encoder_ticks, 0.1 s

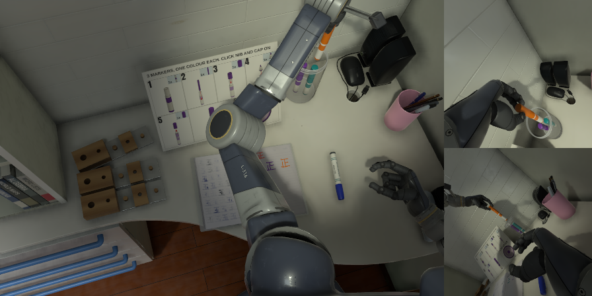R joints 101 27 -131 93 138 -29 -28, 412 -7 145, 0 100 2, 100 0 -4, 31, tips 15 24 125, 24 70 126, 7 70 126, -10 40 66, -22 39 59. L joints 24 78 -47 60 48 -79 8, 693 189 326, 5 0 -100, -97 23 -5, 11, tips 14 -33 124, 25 -59 126, 6 -59 125, -10 -43 56, -22 -41 51. Torso joints 580. Base. Camera -11 294 1132, 38 8 -92, 24 -97 1
3201,2360,562,3106,3618,1714,1727,31,15,24,125,24,70,126,7,70,126,-10,40,66,-22,39,59,2324,2937,1512,2736,2597,1150,2138,11,14,-33,124,25,-59,126,6,-59,125,-10,-43,56,-22,-41,51,580,0,0,2048

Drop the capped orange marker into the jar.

3201,2361,562,3107,3618,1715,1727,31,15,24,125,24,71,126,7,70,126,-10,40,66,-21,39,59,2311,2950,1513,2687,2580,1174,2140,0,17,-43,122,23,-51,123,6,-58,125,-10,-43,56,-22,-41,51,580,0,0,2048
